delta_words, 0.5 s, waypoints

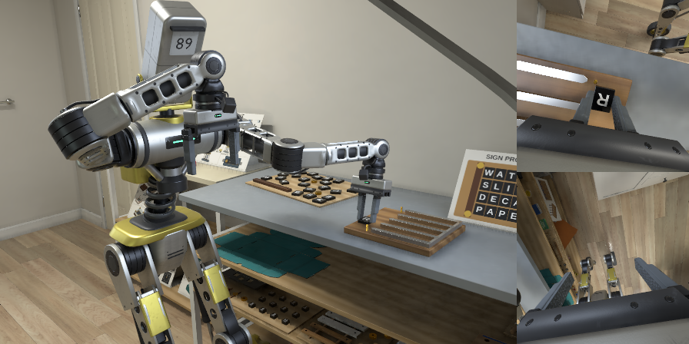R -105 212 944, 0 100 0, -70 0 -71, 110. L 310 466 1264, -15 98 -15, -71 0 71, 33. Base. Camera 519, -1 24 97, 100 4 0

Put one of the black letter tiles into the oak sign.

R right 0 L right 6 down 17 near 6 tipaway 0 close 10 B500500500
